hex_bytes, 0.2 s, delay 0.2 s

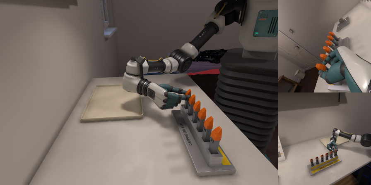R 156 267 512, 99 13 1, 0 3 -100, 6, tips 16 33 124, 16 63 125, 6 45 63, -10 43 56, -22 42 51. Base. Camera 366, -2 44 90, 100 4 0

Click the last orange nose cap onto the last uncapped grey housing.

804807802800800800E158037EA8037FF818807800800800800800800800800800800800800
